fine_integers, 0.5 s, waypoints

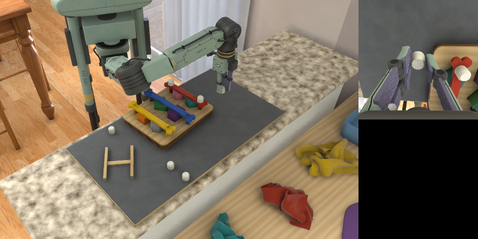R 498 376 121, 0 1 -100, 51 -86 -1, 22. Base. Camera 1500 -88 954, -71 20 -68, 28 96 0
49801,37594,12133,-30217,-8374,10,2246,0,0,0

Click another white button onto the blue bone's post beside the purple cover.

56856,23095,14993,-30293,-8411,71,0,-21,3,1
